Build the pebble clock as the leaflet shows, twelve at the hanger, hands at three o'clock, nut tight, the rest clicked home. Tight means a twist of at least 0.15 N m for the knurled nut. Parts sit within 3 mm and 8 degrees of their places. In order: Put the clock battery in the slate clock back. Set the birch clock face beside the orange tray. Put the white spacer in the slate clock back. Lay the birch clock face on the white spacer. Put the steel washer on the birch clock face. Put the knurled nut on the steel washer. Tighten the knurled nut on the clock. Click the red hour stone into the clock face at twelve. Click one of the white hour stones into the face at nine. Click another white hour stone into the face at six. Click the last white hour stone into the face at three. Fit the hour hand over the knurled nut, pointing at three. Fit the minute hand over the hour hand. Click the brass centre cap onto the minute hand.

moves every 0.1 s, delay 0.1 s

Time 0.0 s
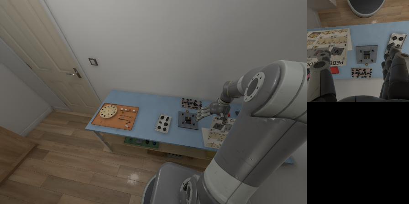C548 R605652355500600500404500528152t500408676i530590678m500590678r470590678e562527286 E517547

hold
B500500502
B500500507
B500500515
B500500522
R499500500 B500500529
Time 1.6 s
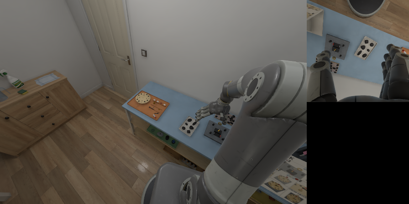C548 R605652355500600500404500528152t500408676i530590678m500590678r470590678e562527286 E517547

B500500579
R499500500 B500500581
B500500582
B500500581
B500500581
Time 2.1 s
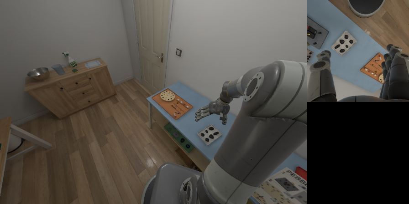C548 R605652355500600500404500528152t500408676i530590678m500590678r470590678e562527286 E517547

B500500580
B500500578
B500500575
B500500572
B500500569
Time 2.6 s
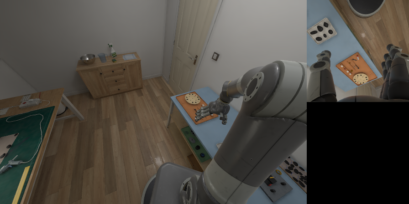C548 R605652355500600500404500528152t500408676i530590678m500590678r470590678e563527285 E517547

B500500565
B500500560
R501499499 B500500554
B500500549
B500500543
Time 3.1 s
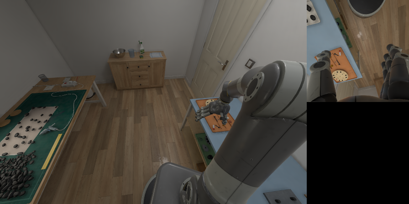C548 R605652355500600500404500528152t500408676i530590678m500590678r470590678e563527285 E517547

B500500537
R501500500 B500500530
B500500523
B500500516
R501500499 B500500509
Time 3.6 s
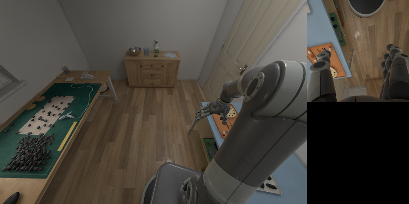C548 R605652355500600500404500528152t500408676i530590678m500590678r470590678e562527286 E517547

B502500503
B510500500
B522500500
B534500500
B544500500
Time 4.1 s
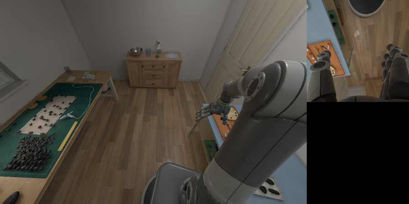C547 R605651355500600500404500529152t500408676i530590678m500590678r470590678e561527284 E517547

B552500500
B558500500
B561500500
B561500500
R500500500 B558500500
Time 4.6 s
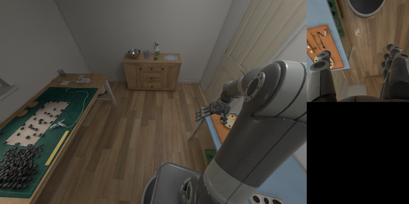C548 R605652355500600500404500528152t500408676i530590678m500590678r470590678e561527282 E517547

B552500500
B544500500
B534500500
B522500500
B510500500
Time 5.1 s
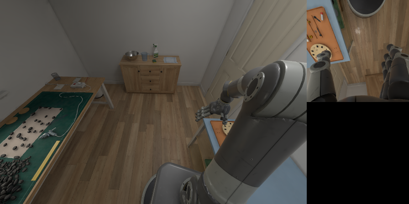C548 R605652355500600500404500528152t500408676i530590678m500590678r470590678e561527284 E517547

B502500496
B500500487
B501500477
B503500468
R501500500 B504500459
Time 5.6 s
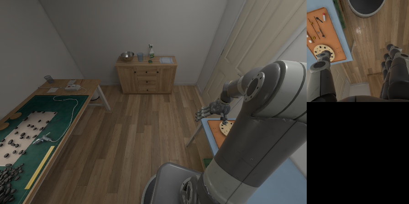C548 R605652355500600500404500528152t500408676i530590678m500590678r470590678e561527286 E517547

R501500499 B504500450
B504500442
R501500500 B505500437
R501500500 B506500432
B507500427
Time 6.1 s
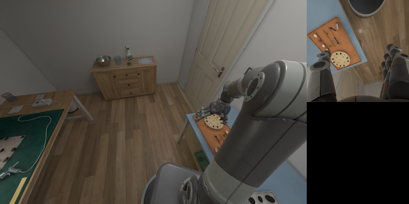C548 R606652355500600500404500528152t500408676i530590678m500590678r470590678e560527286 E517547

B507499423
B507499422
B507499422
B507499423
B506499425
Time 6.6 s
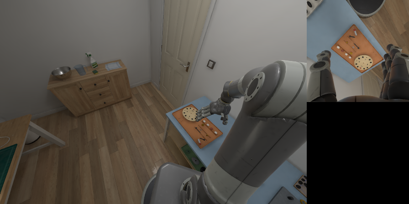C548 R606652355500600500404500528152t500408676i530590678m500590678r470590678e562527286 E517547

B506499428
B506499432
B506500438
B505500445
B504500452
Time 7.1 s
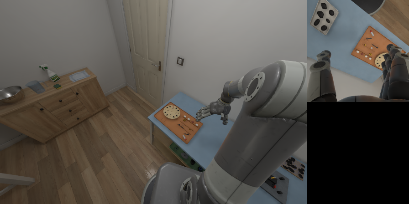C548 R606652355500600500404500528152t500408676i530590678m500590678r470590678e561527286 E517547

B503500460
R499500500 B502500469
B502500478
B501500488
R499500501
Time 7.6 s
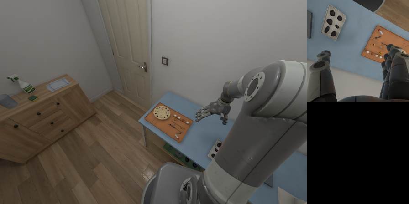C548 R606652355500600500404500529152t500408676i530590678m500590678r470590678e562527286 E517547

hold
hold
hold
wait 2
E494501
E473505
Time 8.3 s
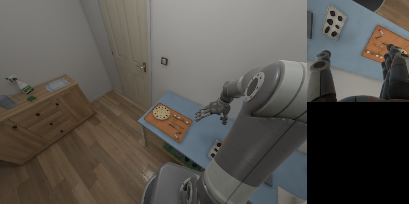C548 R605652355500600500404500528152t500408676i530590678m500590678r470590678e562527286 E517547

E441511
E407517
E383521
E372523
E376522
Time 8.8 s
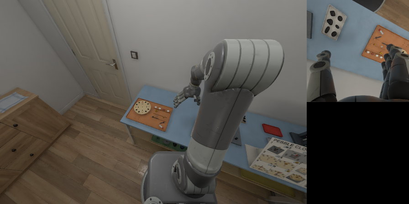C551 R558651383500600500400500494152t500408676i530590678m500590678r470590678e540526303 E497551

E396518
E428513
hold
hold
hold
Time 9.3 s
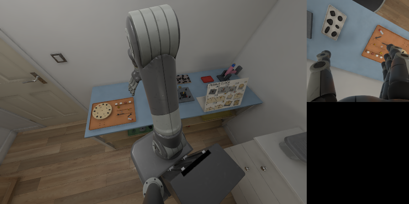C556 R479649393500600500416500446152t500408676i530590678m500590678r470590678e502525314 E468556

hold
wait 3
Ri500502499r500502499
Ri500511495r500511495
Ri500517491r500517491
Ri500523487r500523487
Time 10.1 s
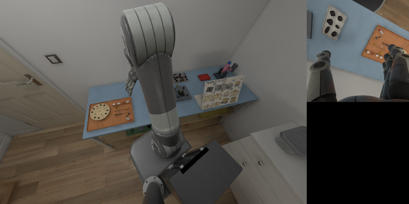C557 R474649392500600500417500444152t500408676i530593677m500590678r470593677e500525314 E466557

Ri500521487r500521487
Ri500518487r500518487
hold
hold
hold
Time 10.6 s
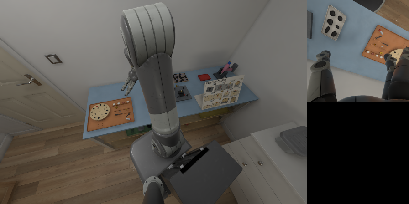C557 R474649392500600500417500444152t500407676i530623658m500590678r470623658e500525314 E466557

R497499496500501500500t500508500m500492500
R493499492t500512500m500488500
R490499489500502500500t500511500m500489500
R489500488500503500500t500509499m500490499
R488504486500504500500t500507499m500489499
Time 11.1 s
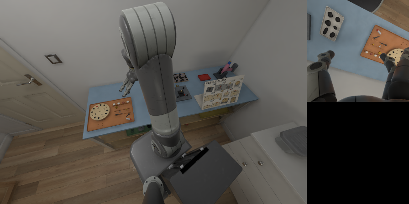C557 R470649388500600500416500446135t500419676i530624657m500577679r470624657e500524313 E466557

R486508484500504500500t500507500m500489500
R486513484500505500500t500507500m500488500
R487518485500506500500t500507500m500488500
R489522487500507500500t500508500m500488500
R491524489500508500500t500508499m500488500
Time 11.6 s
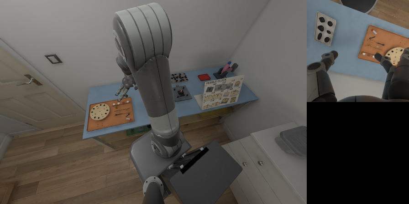C557 R463656380500600500411500455106t500430676i530624657m500559678r470624657e497524311 E466557

R492525491500508501500t500509499m500488500
R493526492500508501500t500509500m500488500
R494526492500508500500t500509500m500489500
R494526492500508500500t500510500m500495500
R494527493500509501500t500510500m500495500
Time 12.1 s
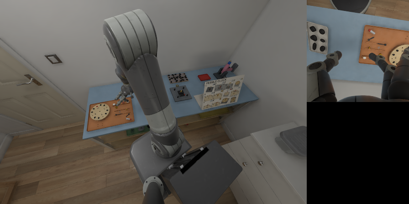C557 R459669375501600500405500469080t500440676i530624657m500543678r470624657e490528316 E466557

R494527493500509501500t500510500
R494526493500508500500t500512500m500498500
R493526492501508500500t500502500m500496500
R493526492501509501500t500509499i500498502m500484497r500498502
R494526492500509501500t500505500i500500499m500501500r500500499
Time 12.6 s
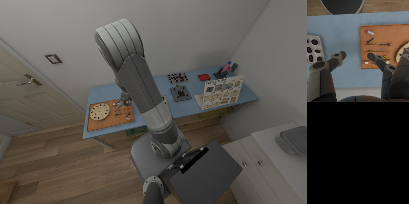C557 R455686371500600500401500487060t500454676i530624657m500537678r470624657e481534322 E466557

R494526492500508500500m500505500e481514508
R492525491500508500500t500502500i500502498m500508501r500502498e481514506
R490524489500507501500i500503497r500503497e484514506
R491523489500507501500i500503497r500503497e485514506
R491521488500507500500i500505496r500505496e485512504
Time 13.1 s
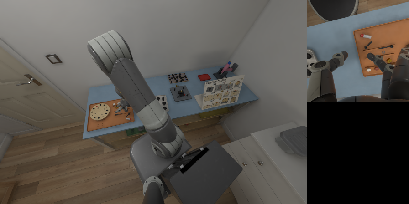C557 R451700366500600500400500503056t500459676i530620661m500538678r470621661e471542326 E466557

R489518487501505500500r500503497
R489515487501504500500i500505496
R490512488500504500500i500504496r500505496
R491511490500503501500i500502498r500505496
R492511491500502501500
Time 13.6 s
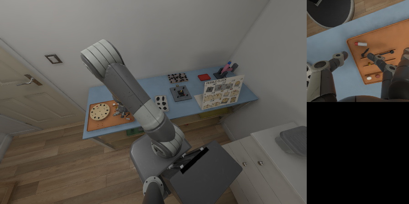C557 R445709359500600500401500513056t500459676i530624657m500538678r470621661e463548327 E466557

R493509492500502500500
R495509494
R497508497
R499507499
hold
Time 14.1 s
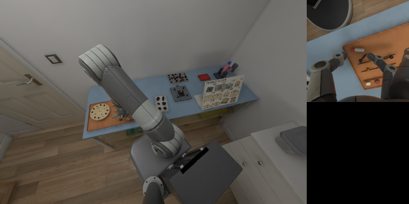C557 R442715356500600500401500515056t500459676i530625656m500538678r470624657e459552327 E466557

hold
hold
hold
R500505499
R500510498
R499512498
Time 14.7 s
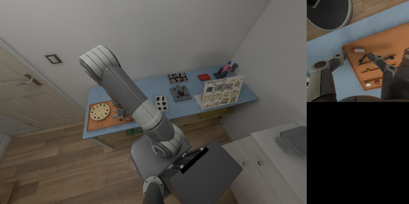C557 R442716355500600500401500515056t500459676i530625657m500538678r470624657e458553328 E466557

R500512499
R500511499
R500510500
R500508500
R500505500
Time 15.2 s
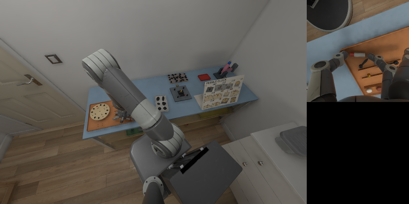C557 R442723355500600500401500515056t500459676i530625657m500538678r470624657e456558332 E466557

hold
hold
hold
Rt500508500m500492500
Rt500512500m500488500
Rt500512500m500489500
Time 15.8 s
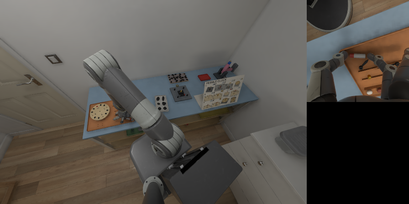C557 R442724355500600500401500515053t500460676i530625657m500537678r470624657e456559332 E466557

Rt500502500i500499501m500497500
Rt500503499i500494505m500494498r500497503
R500501500i500493506r500494505
Rt500506499i500493506m500491498r500493506
Rt500506499i500492506r500493505
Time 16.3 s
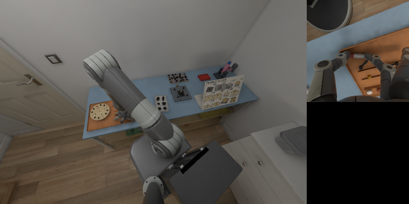C557 R442724355500600500401500515040t500466676i530622659m500530678r470623659e456559332 E466557

R500500500i500492506r500493505
R500499500r500494504
R500497500i500495503r500493505
R500496500t500505499i500496502m500493499r500493504
R500493500t500505499i500495503m500494499r500493504
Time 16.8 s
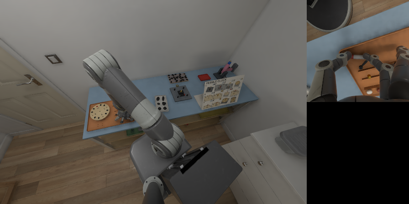C557 R442723355500600500401500515029t500471675i530611668m500523677r470611667e456559332 E466557

R500491500t500506499i500493504m500493499r500493504
R500491500t500499501i500517487m500506502r500518487
Ri500518487
Ri500517488r500515488
R500500500r500506495
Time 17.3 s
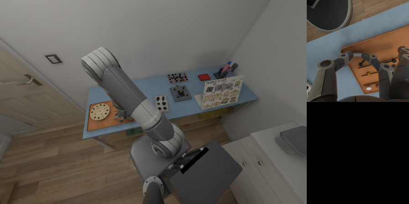C557 R442720355500600500401500515023t500475675i530614665m500521677r470614665e457556330 E466557

R500496500500501500500t500490500m500510500
R500490501500503500500t500486500m500513500
R500487501500504500500t500488500
R501487501500505500500m500506500
R500492502
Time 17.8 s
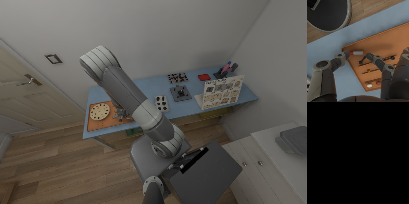C557 R442716355500600500402500519051t500462676i530624658m500536678r470625657e458553328 E466557

R500499502
R500503501
hold
hold
R501499501500513500500t500502500m500498500
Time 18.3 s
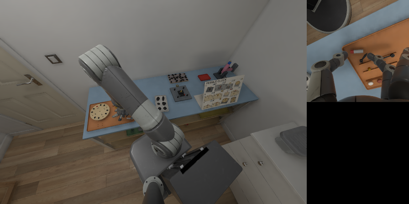C557 R442715356500600500402500522056t500459676i530624658m500538678r470625657e459552327 E466557

R501499502500526500500t500510500m500490500
R501499501500529500500t500512500m500488500
R501499501500529500500t500512500m500488500
R501499501500529500500t500508500m500498500
R501499502500528500500t500506498i500499500m500490497r500498502
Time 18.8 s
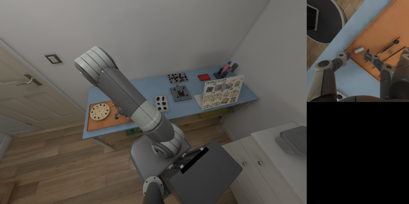C557 R443714356500600500420500560034t500469676i530624658m500527678r470625657e456553324 E466557

R501500501500528500500t500503500i500501499m500496500r500500499
R501500501500528500500t500504499m500494498r500499500
R501500501500528500500t500513496i500500499m500482493r500497503e490504489
R501500501500528500500t500500501i500503497m500499500r500503497
R501501501500529500500t500507498i500501499m500489497r500502498
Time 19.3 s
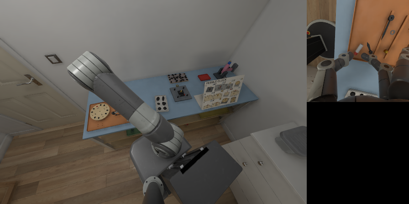C557 R443714357500600500459500591021t500476675i530622660m500520677r470620661e452554319 E466557

R501502501500528500500t500496502i500506495m500508504r500504496
R500505501500521500500i500505496m500507503
R501507501500513500500i500505496
R501505500500506500500t500498501
R500501500
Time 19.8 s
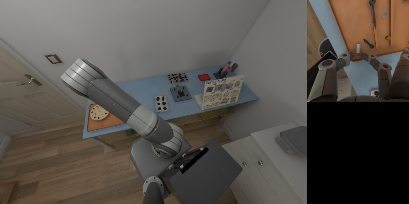C557 R444716358500600499507501600016t500478675i530623658m500518677r470624657e448557316 E466557

hold
Ri500502498
R500501500
R500506501501499500500
R499511501i500503497
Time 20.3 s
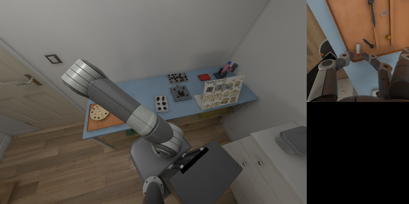C557 R444717358500600500510500599020t500477676i530623659m500520678r470625657e447558316 E466557

R499513501
R500512501
R500510500
R500507500
R500504501
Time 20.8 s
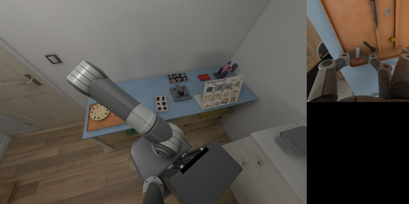C557 R443723358500600500509500600020t500477676i530622659m500520678r470625657e446562320 E466557

R500501500
hold
hold
Rt500504500i500502498m500496500
hold
Rt500505500m500496500
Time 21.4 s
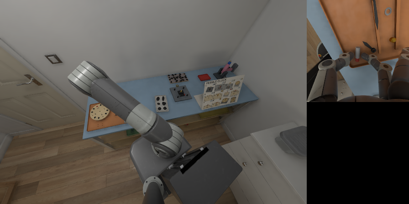C557 R443724358500600500509500600018t500478676i530622659m500519678r470625657e446563321 E466557

Rt500502500m500499500
Rt500502499i500502498m500496498r500497502
Rt500502500i500503497m500498500r500500501
Ri500503497m500497499r500499501
Rt500503499i500499500m500496499r500496503
Rt500501501i500504496m500500501r500501499
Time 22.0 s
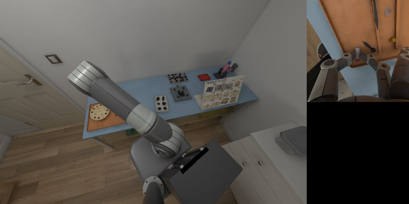C557 R443724358500600500509500600008t500483675i530621661m500514677r470624658e446563321 E466557

Rt500501500i500504496m500499500r500501500
Rt500503499i500502498m500497499r500497503
Ri500499501m500495499r500492506
Ri500499501m500496499r500492506
Ri500499500r500492506
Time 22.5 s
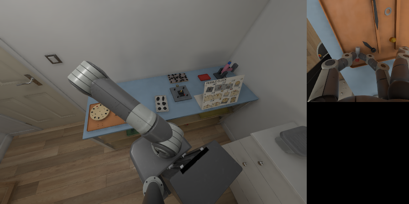C557 R443724358500600500509500600004t500485675i530617664m500512677r470621660e446563321 E466557

Rt500502500m500499500r500493505
R497500500t500501500m500501500
R495499500i500497502r500499500
R493499500i500499500r500503498
R493500501t500499500i500502499m500501500r500506496
